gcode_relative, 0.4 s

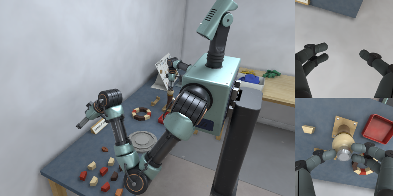R 460 -641 210, 0 0 -100, -32 95 0, 27, tips 0 -23 130, 12 21 131, -12 21 131. L 533 276 455, 72 -4 -69, -11 98 -17, 61, tips 0 39 138, 12 -38 139, -12 -38 139. Base. Camera -75 843 1028, 39 -77 -50, -89 -46 2

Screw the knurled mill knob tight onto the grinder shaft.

T1 G91 G1 X0.0 Y-0.4 Z0.2 A0.2 B0.0 C30.3 S14.0
T1 M100 (thumb) 0.0 5.9 0.0
T1 M100 (index) 0.0 -7.6 0.1
T1 M100 (middle) 0.0 -7.6 0.1
T2 G91 G1 X0.0 Y0.0 Z0.0 A0.0 B0.0 C0.0 S60.3
